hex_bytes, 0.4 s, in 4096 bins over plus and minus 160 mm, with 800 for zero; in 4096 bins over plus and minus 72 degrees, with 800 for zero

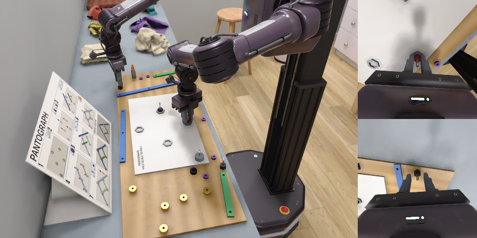R -296 706 1150, 0 100 0, -41 0 91, 33. L 10 723 880, 0 100 0, 76 0 65, 18. Base. Camera 1541, -2 63 77, 100 3 0

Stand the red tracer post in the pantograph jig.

7FD7FB90B7FF7FE853B3E800800800800800800FFF800800800
